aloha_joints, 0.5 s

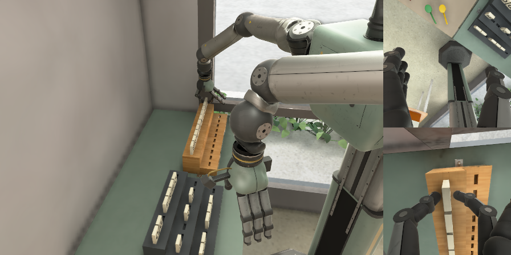R joints 62 86 -119 53 -41 20 -80, 201 -827 921, -8 -13 -99, -87 49 1, 20, tips 0 -20 145, 23 102 129, 0 18 146, -23 102 130. L joints 135 30 -127 116 -64 29 -100, 478 164 1250, 0 0 -100, 0 -100 0, 126, tips 0 76 145, 23 -74 147, 0 -74 147, -23 -74 147. Torso joints 923. Base. Camera 712 567 1796, -24 -78 -58, -95 31 -2
[2.355, 0.531, -2.215, 2.017, -1.109, 0.512, -1.754, 1.00, 0.000, 0.076, 0.145, 0.023, -0.074, 0.147, 0.000, -0.074, 0.147, -0.023, -0.074, 0.147, 1.081, 1.499, -2.075, 0.923, -0.710, 0.348, -1.400, 0.16, 0.000, -0.020, 0.145, 0.023, 0.102, 0.129, 0.000, 0.018, 0.146, -0.023, 0.102, 0.130, 0.923, 0.000, 0.000, 0.000]

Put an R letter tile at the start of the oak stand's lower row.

[2.355, 0.531, -2.215, 2.016, -1.109, 0.512, -1.755, 1.00, 0.000, 0.076, 0.145, 0.023, -0.074, 0.147, 0.000, -0.074, 0.147, -0.023, -0.074, 0.147, 1.230, 1.635, -1.921, 1.057, -0.974, 0.195, -1.541, 0.16, 0.000, -0.019, 0.145, 0.023, 0.101, 0.130, 0.000, 0.018, 0.146, -0.023, 0.103, 0.129, 0.923, 0.000, 0.000, 0.000]
